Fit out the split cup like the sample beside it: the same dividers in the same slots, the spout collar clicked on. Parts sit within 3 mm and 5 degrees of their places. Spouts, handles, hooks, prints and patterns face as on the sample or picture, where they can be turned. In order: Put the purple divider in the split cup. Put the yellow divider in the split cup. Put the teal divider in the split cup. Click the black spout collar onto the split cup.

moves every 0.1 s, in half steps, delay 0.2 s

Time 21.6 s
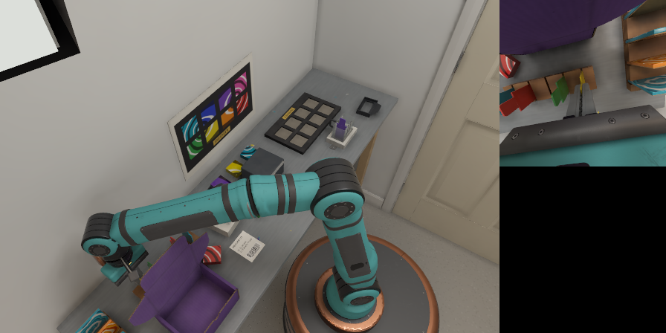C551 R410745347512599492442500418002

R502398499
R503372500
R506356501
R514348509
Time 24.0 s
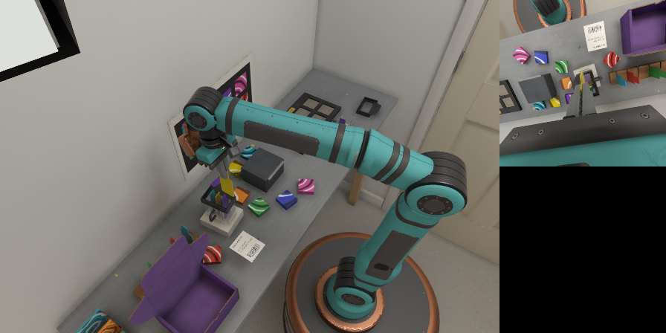C551 R474701407511599491442499418002

R618510607
R618508607
R616510609
R616508609
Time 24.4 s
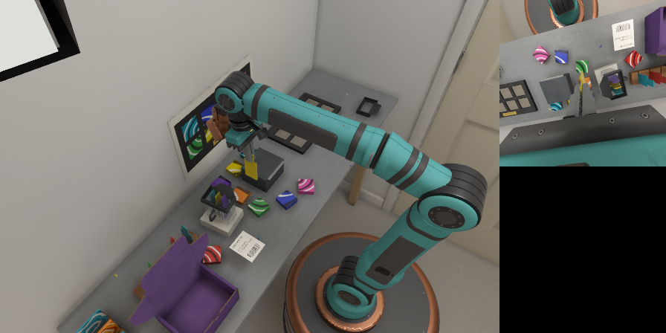C551 R492703424511599491442499418002

R616508609
R618508607
R618510607
R619510609
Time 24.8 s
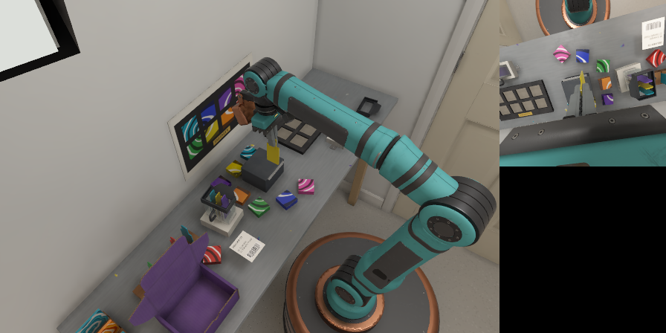C551 R509705440511599491442499418002

R617510610
R617510610
R617510610
R619508609
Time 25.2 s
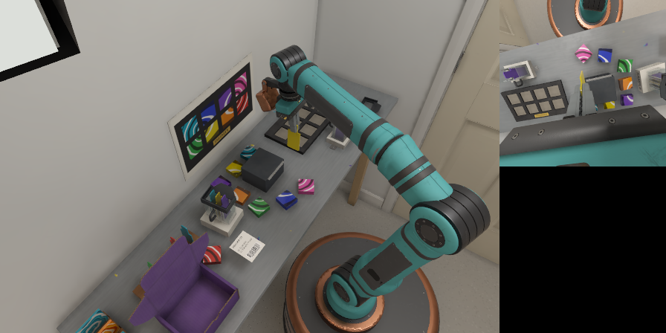C551 R527706456511599491442499418002

R619508609
R617510610
R617510610
R619510609
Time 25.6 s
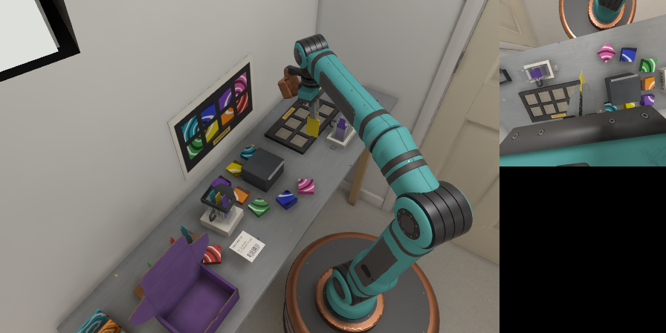C551 R544708472511599491442499418002

R619510609
R615514607
R606524598
R588544580
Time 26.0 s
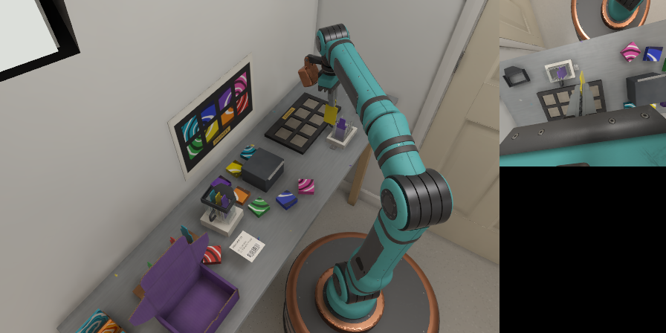C551 R561710489511599491442499418002

R565562559
R539566533
R519560519
R507538507
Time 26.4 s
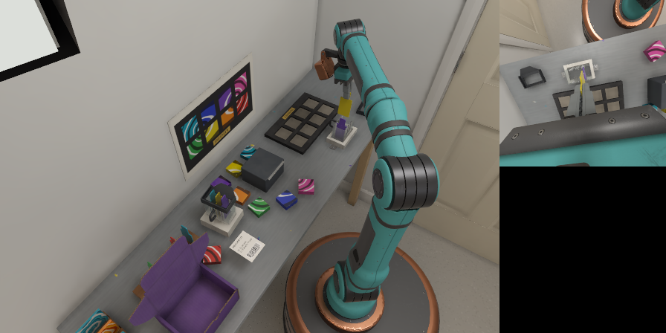C551 R576715502511599491442499418002

hold
hold
R502500499
hold
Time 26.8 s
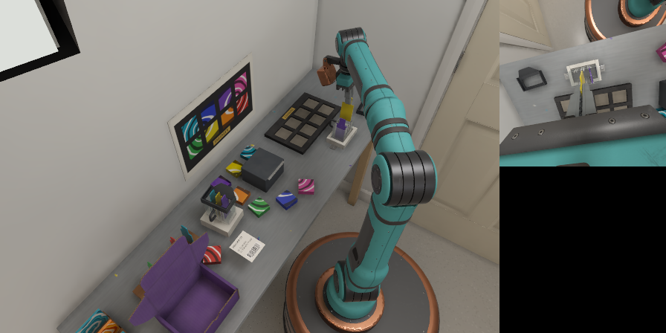C551 R578723504512599492442500418002

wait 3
R500498497
hold
hold
R500506497500502500500
R500516497
R500524497
R502532499
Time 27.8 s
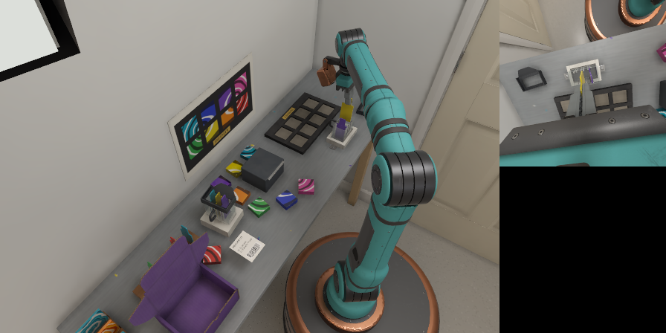C551 R578723504512599492442500418002

R502546499
R502560499
R502574499
R502582499
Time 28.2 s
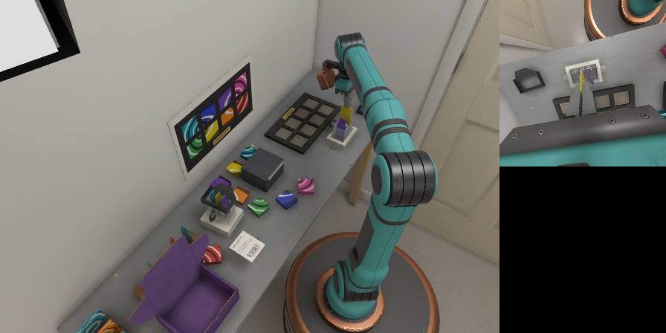C551 R578728504512599492442500419002

R502578499
R502566499
R502552499
R502538499
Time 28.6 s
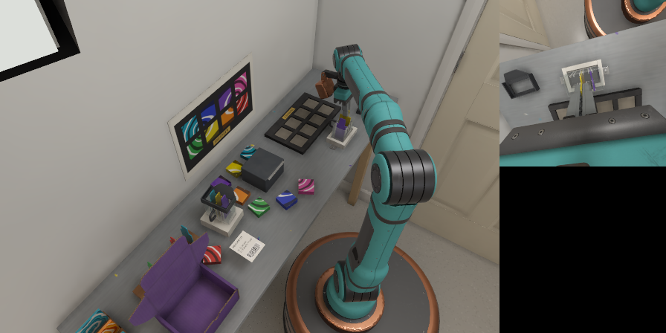C551 R578739504512599492442500419002

R502524499
hold
hold
hold
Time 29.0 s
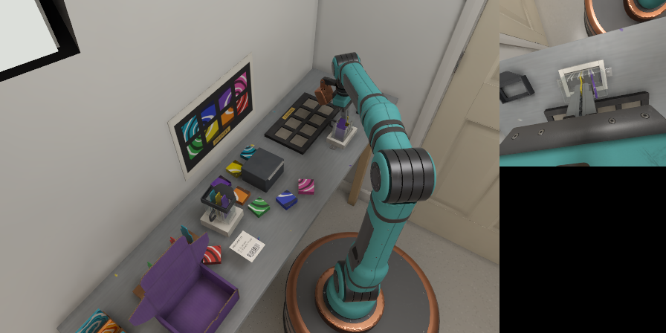C551 R578746504512599492442500419002

R502498499
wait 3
R502498499500500500510
R502498499500500500507
hold
hold
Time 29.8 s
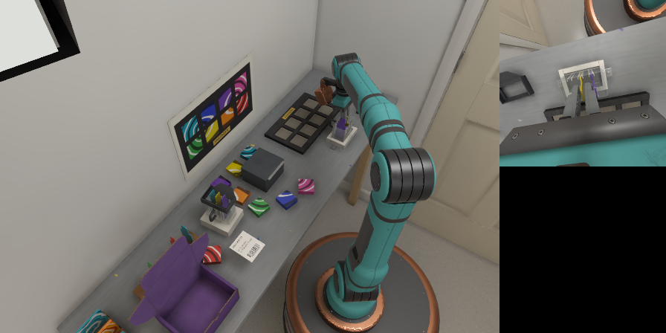C551 R578746504512599491442500419012

R502494499
R500482497
R500460497
R499432496
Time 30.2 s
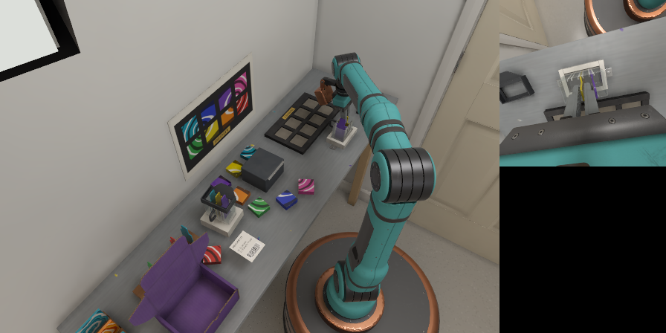C551 R578745504512599491442500419008

R489418488501500502500
R471422474
R447442452501500502514
R421462429501500502500
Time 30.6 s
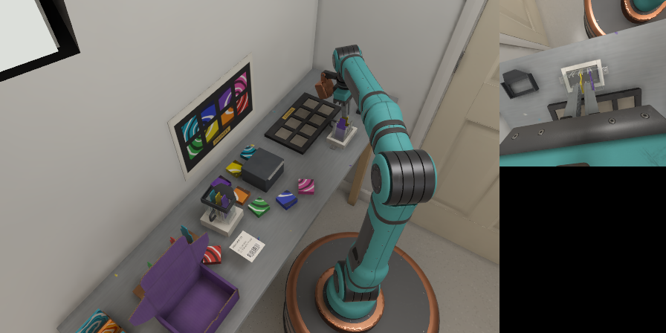C551 R577736504511599492442500419008

R400478412502500503500
R386486403
R380488397501500504500
R379490396501500504500
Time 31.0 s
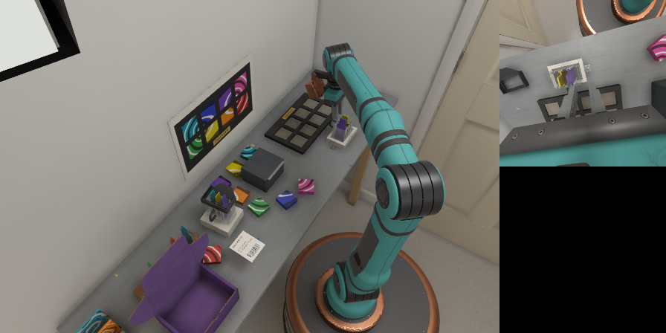C551 R565730494511599493442500419022

R379490395502500506500
R380492394
R378490394502500506500
R378492394
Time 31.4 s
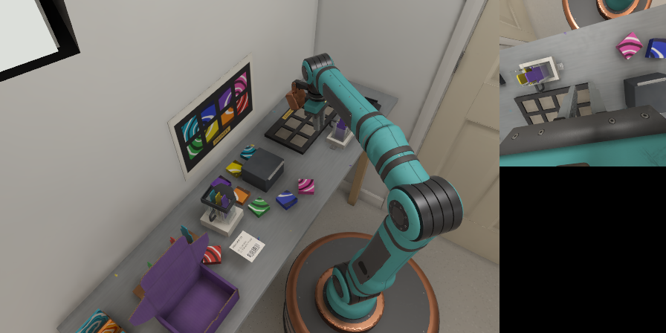C551 R546729478509599494442501419022

R378490393502500506500
R379490395
R379490395502500506500
R379490395
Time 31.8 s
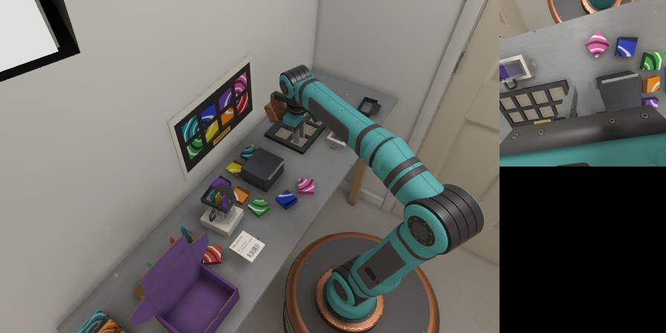C551 R528728462508600495442501419022

R378490396
R377490394501500504500
R377490394501500504500
R377492394502500506500
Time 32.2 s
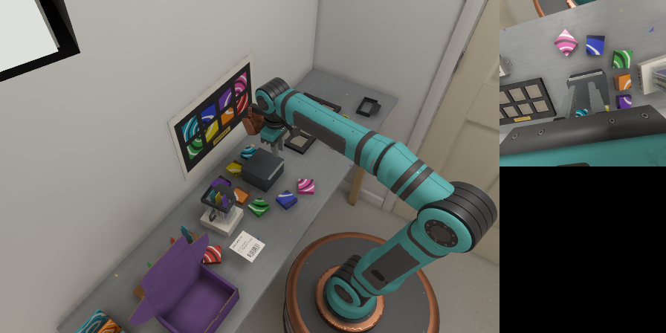C551 R509726446506600497442501418022

R378492395
R377490397500500507500
R377490396
R377490396499500506500
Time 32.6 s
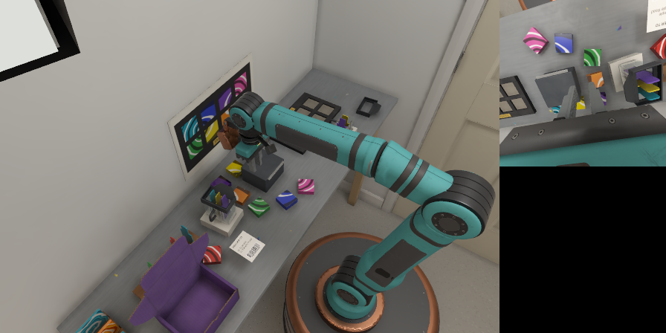C551 R490725431505600498442501418022

R377490393501500504500
R376490394501500504500
R378490393501500504500
R376490394501500504500
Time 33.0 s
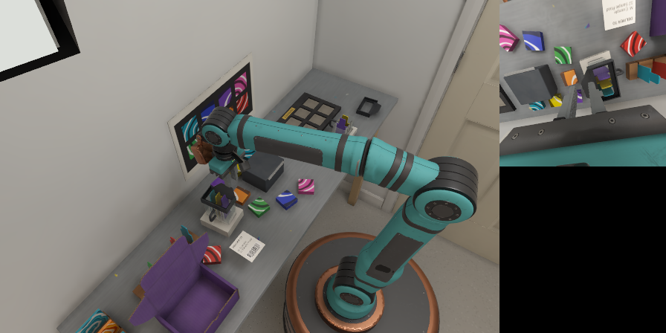C551 R472724415503600499442501418022

R377492396501500504500
R380496396501500504500
R390510406501500504500
R409534422
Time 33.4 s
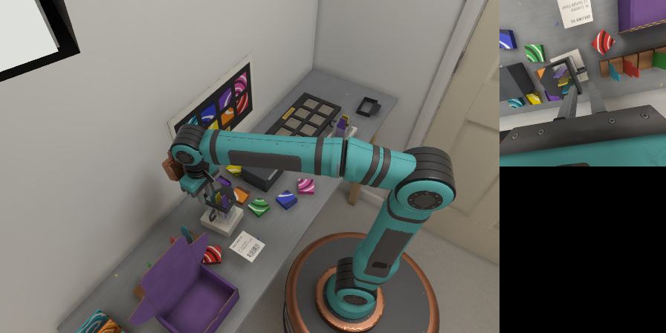C551 R453722399501600500442501418022

R434554444
R460560464
R480550482500500503500
R494532492
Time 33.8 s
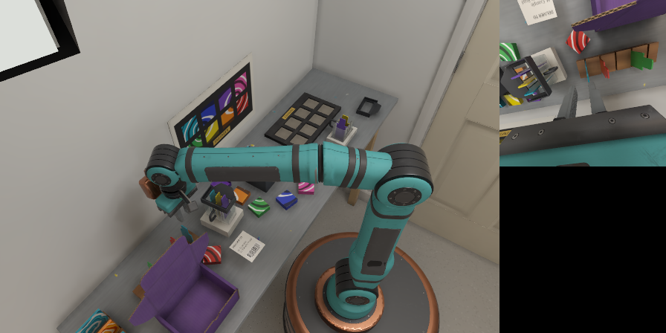C551 R439728388500600501442501418022

hold
hold
hold
hold
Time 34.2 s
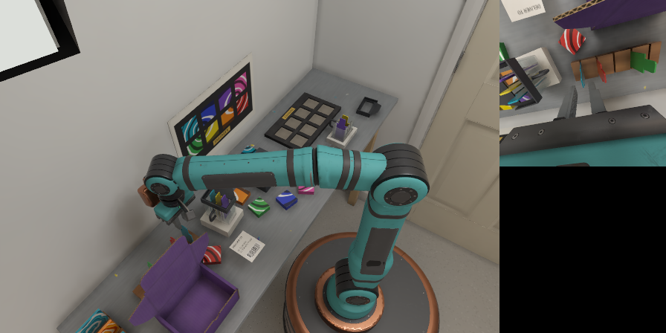C551 R437733386499600501442500418022

R501512502
R501528502
R501546502
R501554502
R501554502500498500500
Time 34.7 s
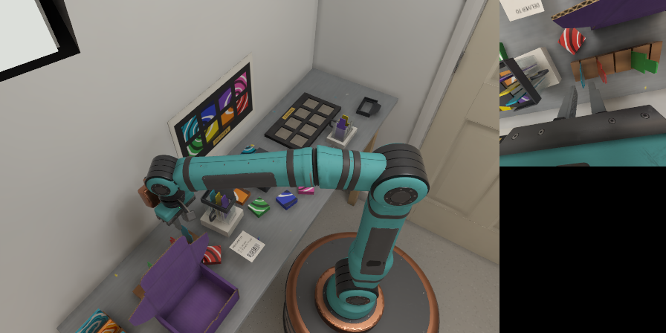C551 R437735387499600501442500418022

R501546502
R502532499
R502516499500500500500
hold
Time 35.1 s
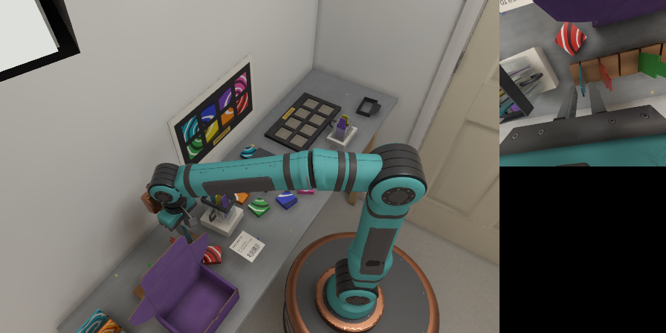C551 R437743387499600501443500418022

R502500499500500500478
hold
hold
hold
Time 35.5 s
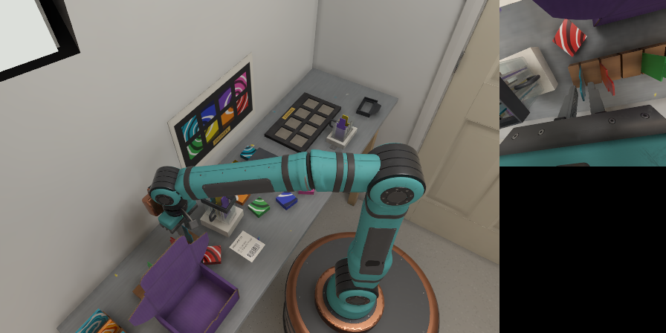C551 R437745387499600500443500418010

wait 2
R503480501
R503460501
R503424501
R504394499
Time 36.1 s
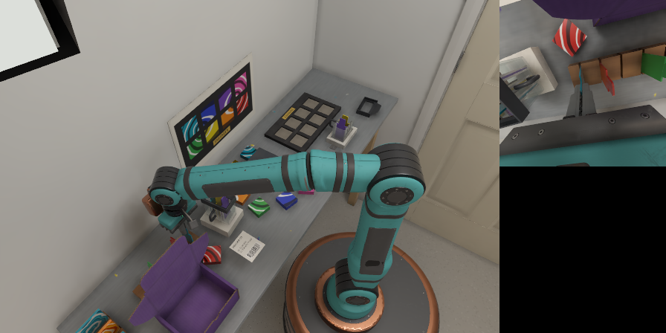C551 R437745387499600500443500418002

R504368499
R507352503
R517346510
R530346523
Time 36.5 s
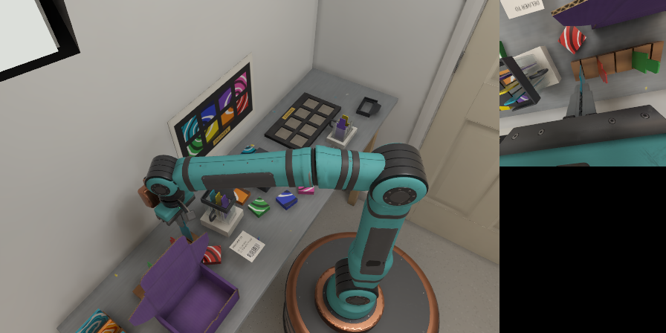C551 R437732387499600500443500418002

R554362543
R576382561
R596414580
R611442591
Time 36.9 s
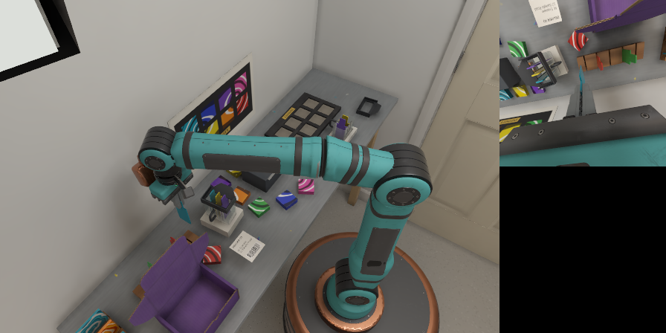C551 R440709390499600500443500418002

R619472598
R624492602
R625506603
R627510602502502499500
